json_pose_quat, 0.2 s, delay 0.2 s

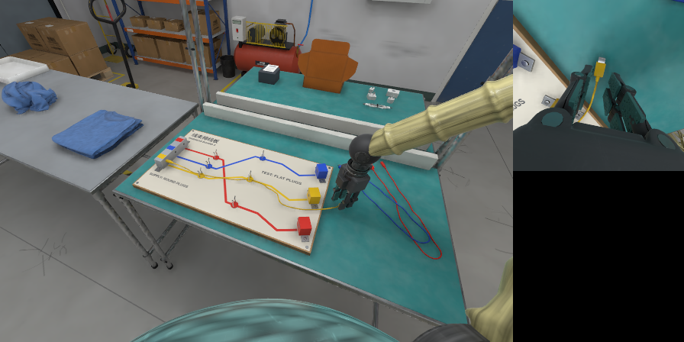R 556 -391 29, 1 0 -100, -99 -16 -1, 30. Camera 130 -14 661, 69 -11 -71, -16 -99 0
{"arm": {"position": [0.556, -0.391, 0.029], "rotation": [0.003, -0.762, 0.648, -0.002], "gripper": 0.030}}

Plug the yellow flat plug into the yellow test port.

{"arm": {"position": [0.557, -0.388, 0.005], "rotation": [0.003, -0.784, 0.621, -0.001]}}
